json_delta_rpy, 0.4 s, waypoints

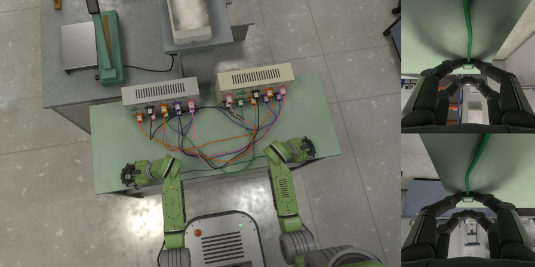R 438 -379 877, 9 -72 -69, 99 13 0, 18, tips 19 -17 146, 18 17 146, -18 5 146, -18 -5 146. L 448 354 877, 8 73 -68, -99 11 0, 18, tips 19 17 146, 18 -17 146, -18 -4 146, -18 6 146. Base. Camera 280 91 2014, 25 -4 -97, -17 -99 0

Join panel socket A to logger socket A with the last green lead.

{"right": {"position": {"x": 6.4, "y": 6.7, "z": 28.2}, "rotation": {"roll": -0.1, "pitch": -0.4, "yaw": 3.2}, "grip": 0.02, "thumb": {"thumb_x": 0.0, "thumb_y": 10.9, "thumb_z": -4.8}, "index": {"index_x": 0.0, "index_y": -17.1, "index_z": -7.1}, "middle": {"middle_x": 0.0, "middle_y": -13.6, "middle_z": -7.7}, "ring": {"ring_x": 0.0, "ring_y": 14.3, "ring_z": -8.4}}, "left": {"position": {"x": 5.5, "y": -1.3, "z": 26.0}, "rotation": {"roll": 0.0, "pitch": 0.1, "yaw": -3.0}, "grip": 0.02, "thumb": {"thumb_x": 0.0, "thumb_y": -10.3, "thumb_z": -4.1}, "index": {"index_x": 0.0, "index_y": 15.0, "index_z": -6.0}, "middle": {"middle_x": 0.0, "middle_y": 16.1, "middle_z": -8.1}, "ring": {"ring_x": 0.0, "ring_y": -14.2, "ring_z": -7.2}}, "base": {"forward": 0.2, "left": 0.0, "turn_left": 0.0}}
